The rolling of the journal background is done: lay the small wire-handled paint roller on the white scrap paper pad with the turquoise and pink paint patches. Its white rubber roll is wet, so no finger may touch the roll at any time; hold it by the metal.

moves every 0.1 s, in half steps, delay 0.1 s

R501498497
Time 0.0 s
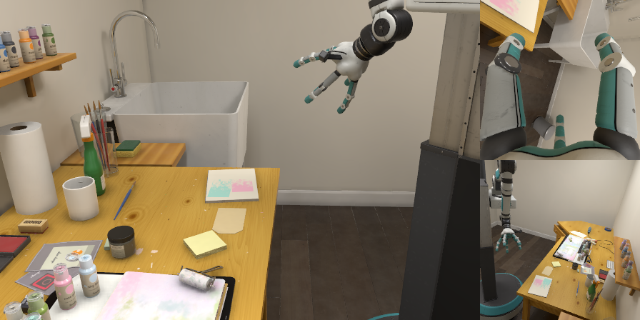C523 R556567548452562562556467576158t500410647i585472647m553573647r447573647l415472647e568430531

Ri502499499l498499499
Ri510497495l490497495
Ri519494489l481494489
Ri518494489l482494489
Ri516495489l484495489
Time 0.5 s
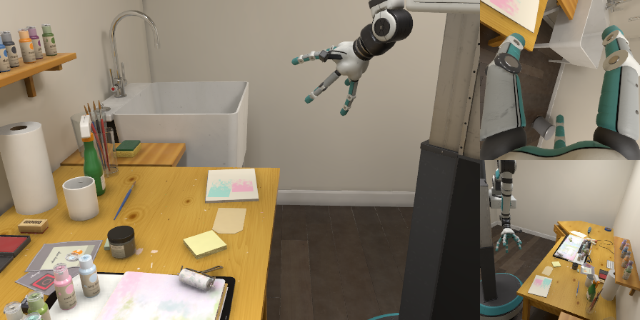C523 R556567548453563562556467576158t500410647i598468640m553573647r447573647l402468640e568430531

Ri512496491l488496491
hold
hold
R499500496
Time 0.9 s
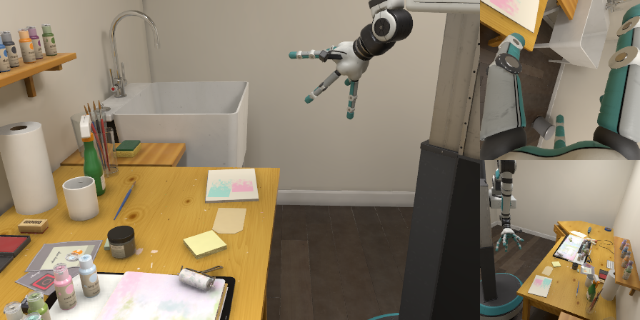C523 R556567548453563562556467576158t500410647i612463629m553573647r447573647l388463629e568430531

R491504488497496497500t500504500m498497500r502497500
R483506477495490491500t500507500m496494500r504494500
R477508466491484486500t500510500m494492500r506492500
R471512457490482485500t500510500m494492500r506492500
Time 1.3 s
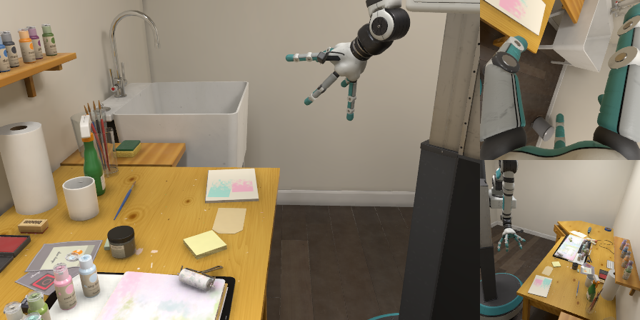C523 R553568544452566558551467580152t500416647i613463629m550568647r450568647l387463629e567429529

R467514452489478483500t500509500m494492500r506492500
R463516448489474483500t500507500m494491500r506491500
R459518443489472483500t500505500m494491500r506491500
R458518439490470480500t500505500m494491500r506491500
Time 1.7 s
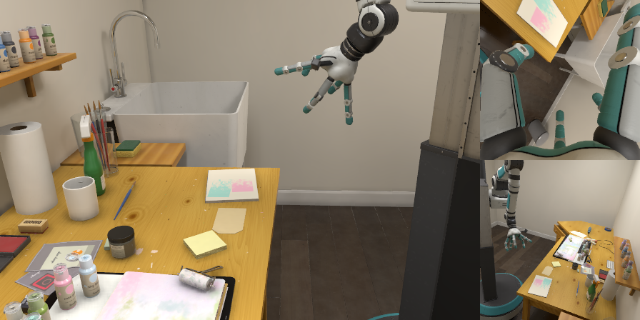C523 R546572533453576544532468589128t500427647i613463629m542558647r458558647l387463629e561425521

R458520439493470481500t500506500m494491500r507491500
R458520439494470483500t500507500m493491500r507491500
R458522439494468485500t500508500m493491500r507491500
R456522440494468485500t500508500m493491500r507491500
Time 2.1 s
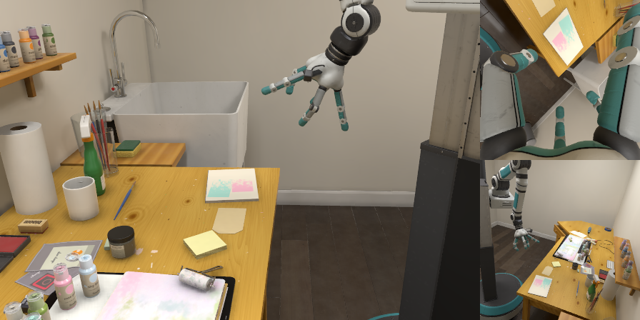C523 R536577520455584530507470595105t500434647i613463629m535547647r466547647l387463629e554423510

R458522439497470486500t500508500m493491500r507491500
R458522439498470490500t500508500m493491497r507491497
R460524440499470492500t500509500m493490493r507490493
R460524440501470491500t500510500m494492492
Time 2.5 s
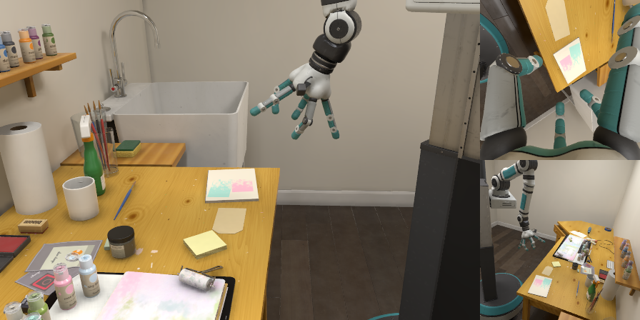C523 R527582506458589518482472594080t500445647i613463629m526536645r474536645l387463629e547424499

R459524441501470491500t500510499m498497496r502497496
R459526441502470493500t500511495m499498497r501498497
R459526443502472495500t500511492
R461528442500472496500t500507499i499500501m496495497r504495496l501500501
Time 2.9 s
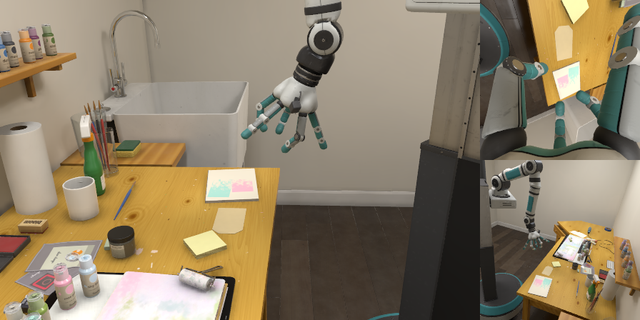C523 R518588493460591511460472587061t500458644i613463629m522530639r478530639l387463629e541428488

R461528442500472496500t500500499i500501500m500500499r500500499l500501500
R461530442502472495500t500501497i500501500m501501500l500501500
R461530442502474495500t500506496i499500501m498497499r502497499l501500501
R461532442502476495500t500501497i503499497m501501501r499501501l497499497
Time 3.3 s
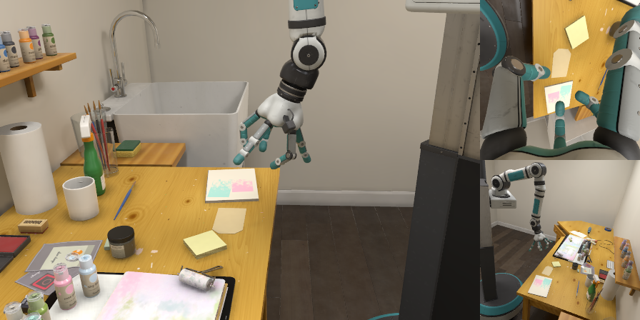C523 R509595480463593505442473576056t500463640i611465631m521529638r479529638l389465631e536434478

R462532444502476493500i503498497l497498497
R462534444503476490500i502499498l498499498
R463536446501476487500
R463538446501476480500
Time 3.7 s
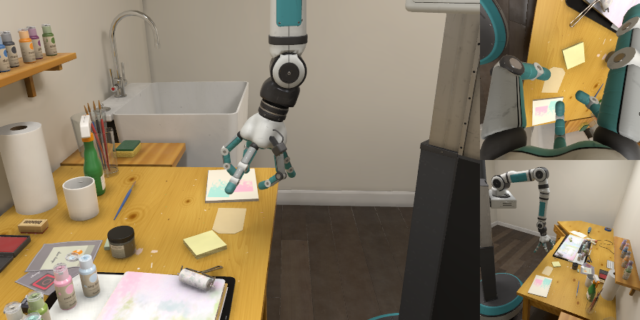C523 R501603467468595500427475564057t500463638i613463629m521529638r479529638l387463629e533441469

R464540449502478476500
R465542453504480475500
R470544460502482482500t500501500
R478542463500486489500
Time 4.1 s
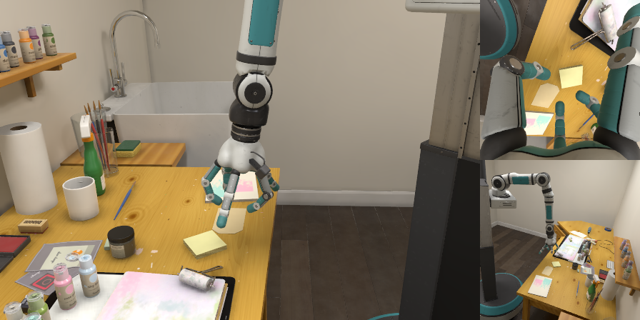C523 R493612457485599499415488551057t500463638i613463629m522529638r478529638l387463629e530450461

R484538470496490495500
R488534479495494498500
R493530486
R495524491498498501500
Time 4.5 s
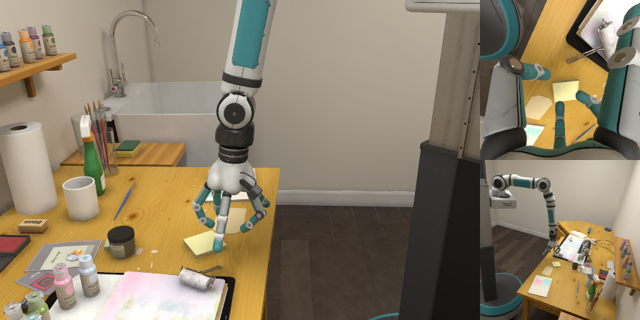C523 R490621451490599496411492545057t500464638i613463629m522529638r478529638l387463629e529461458

R499512496
hold
hold
hold
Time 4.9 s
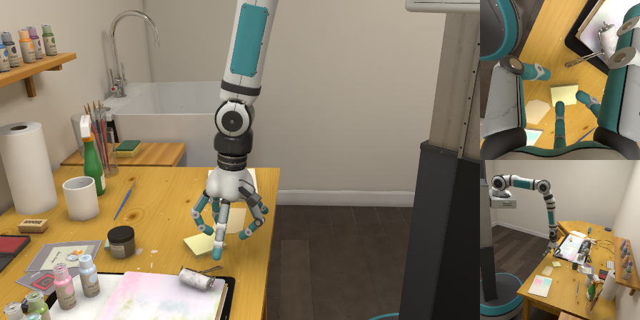C523 R489623450489599495411492545057t500464638i613463629m522529638r478529638l387463629e528465457

hold
hold
R503496501
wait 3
R495504493t500503496m498498496r502498496
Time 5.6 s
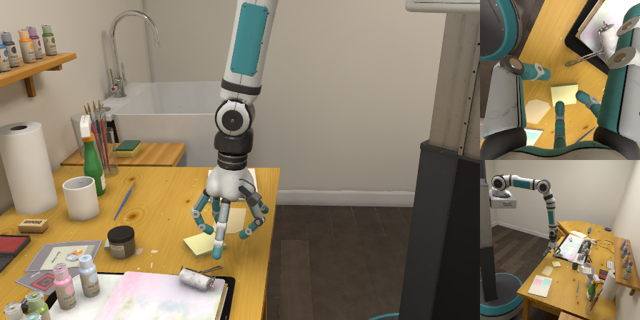C523 R489623450489599495411492545057t500464638i613463629m522529638r478529638l387463629e528464457

R490510485498502501500t500507494m496495494r504495494
R488514479t500510495m494493495r506492495
R485516478497502499500t500509498m494491498r506491498
R484518474496504500500m494491499r506491499
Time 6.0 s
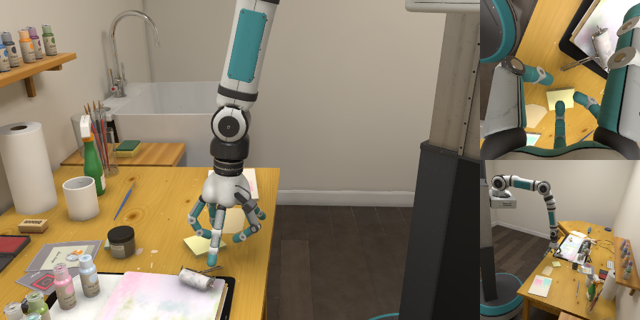C523 R487626446489599495411493546042t500472633i613463629m517524633r483524633l387463629e528467456

R484520474496504501500t500503500m497495500r503495500
R485520476496504501500t500502500m497496500r503496500
R486522480t500503500m498497500r502497500
R489520481496502501500t500503500m499500500r501500500
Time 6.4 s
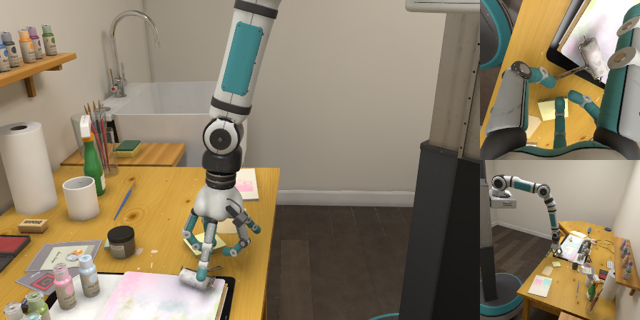C523 R483630441489599492413494549027t500476633i613463629m513517633r488517633l387463629e529473453

R492520484496502501500t500505497i499500501m497497497r503497497l501500501
R493518488t500501500i500500499m499499500r501499500l500500499
R495518491t500501499m499499499r501499499
R498516494t500504498i499501501m498496498r502496498l501501501
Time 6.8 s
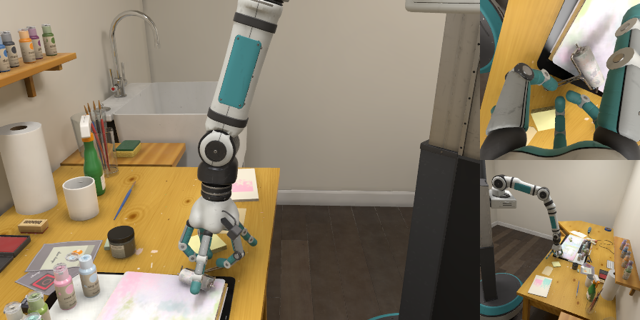C523 R481635437489599491413495550021t500480632i611464631m510515632r490515632l389464631e529480452

R499512496t500500501i502499498m500500501r500500501l498499498
R499510498t500501500i503499497m500499500r500499500l497499497
R499506498t500499502m501502502r499502502
R502502499i504499496m501501501l496499496
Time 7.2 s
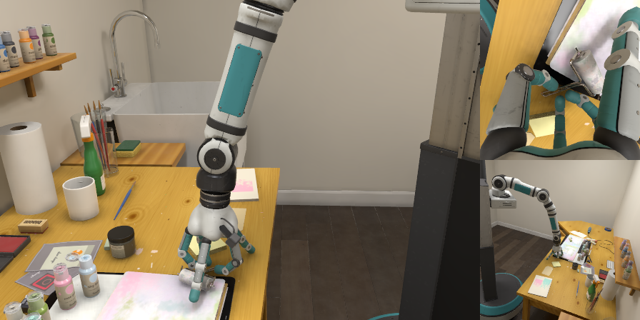C523 R480638437489599491413495549018t500482632i610464632m510514632r490513632l390464632e530484451

hold
Rr499501500
hold
Rt500502500i503499497m499499500r501498500l497499497
R500498500t500505500m497496500r503496500
R500500500t500505500r503496500
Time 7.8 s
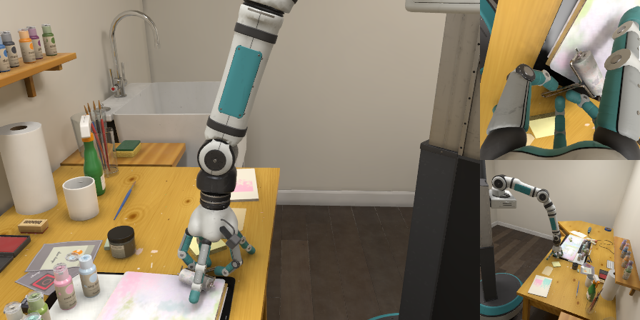C523 R480638436489599491413495549019t500482633i610464632m510514633r490514633l390464632e530484451

R500500500t500505500m497496500r503496500
Rt500505500m497496500r503496500
Rt500500499m497496500r503496500
Rt500501498m499499498r501498498
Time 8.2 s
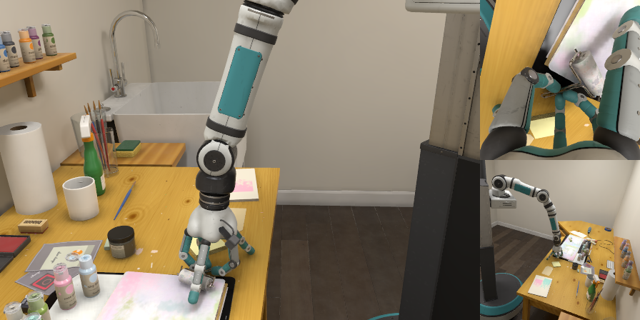C523 R480639436489599491413495549009t500488633i611464631m507510634r493510634l389464631e530485451

Rt500504497i501500499m498497496r502497496l499500499
Rt500507496i497501502m497496495r503496495l503501502
Ri494502505l506502505
Rt500504497i494502505l506502505
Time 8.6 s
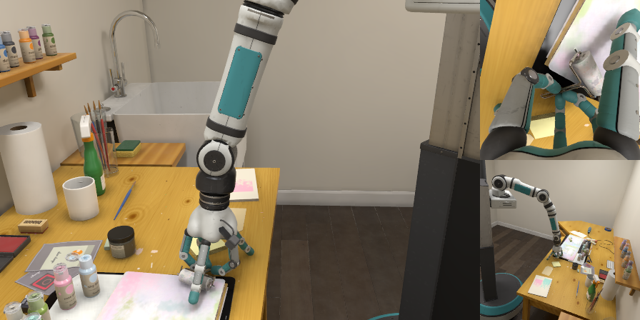C523 R480639436489599491413495549007t500488632i607465634m507510632r493510633l392465634e530485451

R500492500t500502499m498497498r501496497
R500486500i501500499m499498498r501497497l502500501
R501476502
R504470505496500501500i503499497l497499498
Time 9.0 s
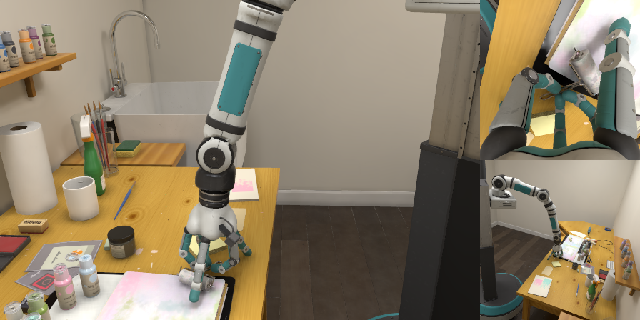C523 R480637436489599491413495549008t500488632i602467639m507510632r493510633l398467639e530483451

R505466507491500505500
R504464509489500506500
R504464511489500506500
R505466513489500506500
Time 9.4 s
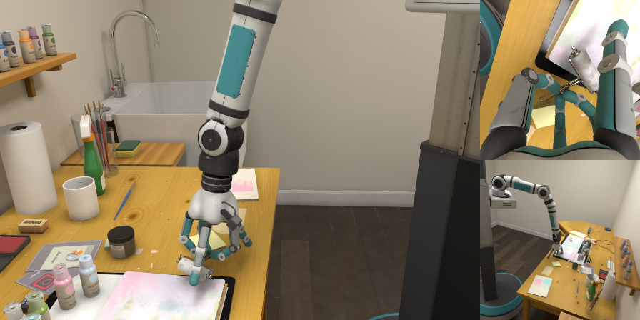C523 R480630438486598485413495550007t500488632i601467639m507509632r493510632l397466637e529475453

R505468513489500506500i505498496m498497498r501498499l498499498
R505470513491498505500
R506474515493498505500
R504482509
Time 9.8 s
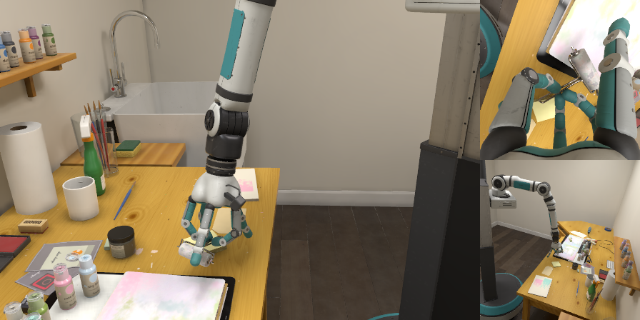C523 R480623440482596479413495550007t500488632i602467638m507509632r493510632l397466638e528468458

R503494503498500501500
hold
hold
R505490519497502499500t500503498m497497496
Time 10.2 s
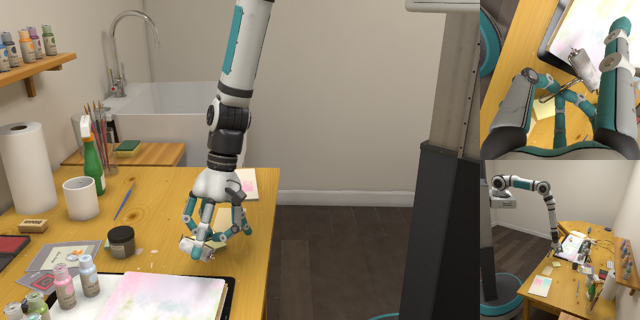C523 R481622441481596477413495550007t500488632i603467638m507509632r493510632l398466638e528467459

R507482542497506497500
R508476561492508495500
R510476571486508492500
R512474583481510490500t500504497i502500499m496496495l498500498
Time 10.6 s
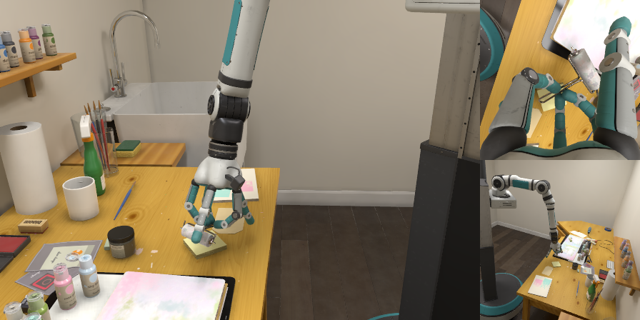C523 R482619451483595474416500554007t500488632i603467638m507509632r493510632l398466638e528464466

R514474595482512492500
R515476603487518494500t500505497i499500500m496495495r502497499l499500499
R515478603492522496500t500505496i498500501m495494494l499500499
R515480603497524499500i496501503l499500499
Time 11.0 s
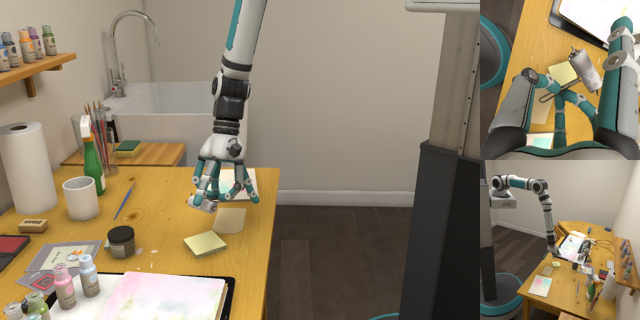C523 R484614471485592465423511562007t500488632i602467638m507509632r493510633l401468640e529461484

R516484605499524498500i494502504
R517488607499524498500
R515492608499524498500i498501501l497499498
R516496605500524500500i498501501
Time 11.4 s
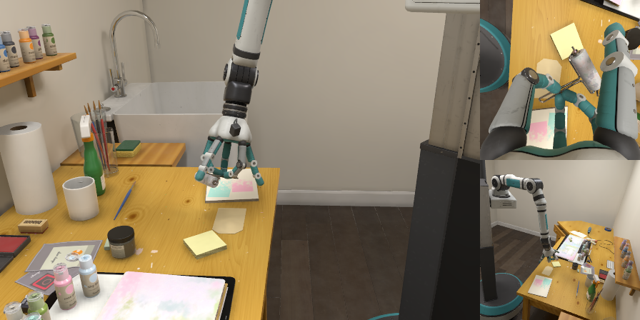C523 R487611494480592467435513575007t500488632i596469642m506509632r493509633l404469643e534459499

R516502605500524500500
R514508606502524499500i497501502m495494493
R515514603505524496500
R514524599512524491500
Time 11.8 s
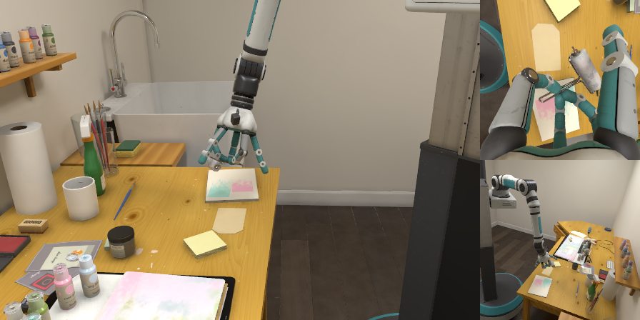C523 R489612518475592471450513586007t500488632i595469643m506509632r493509633l403469642e540461513

R512532596518522487500
R509542582521520482500
R506550568522518479500
R504556552519514482500
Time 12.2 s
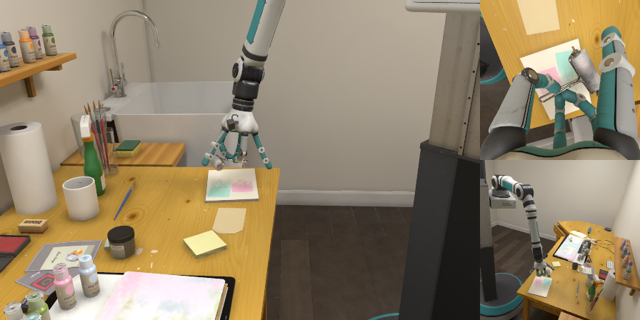C523 R492621538482597486465507594007t500488632i594470644m506509632r493509633l403469642e543468519

R503558537516510485500
R504554522511506489500
R502546512507502495500
R502534506504500499500
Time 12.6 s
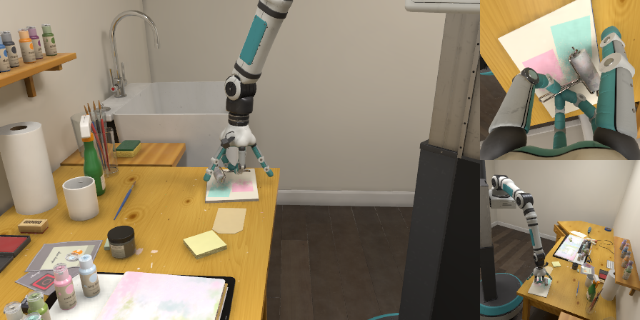C523 R492633546492600496472501596007t500488632i594470644m506509632r493509633l403469642e543483518

R503524501
R502512499m494493492r501498499
hold
hold
